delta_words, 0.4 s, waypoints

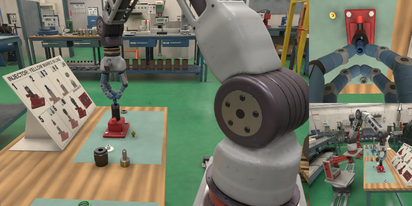R -155 281 875, 1 100 0, -100 1 6, 10, tips 18 -13 146, 18 13 146, -18 5 146, -18 -6 146. Base. Camera 432, 0 34 94, 100 1 0

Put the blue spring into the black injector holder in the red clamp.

R down 6 near 1 tipleft 1 close 10t500511495i500484493m500485492r500515492 B500499500
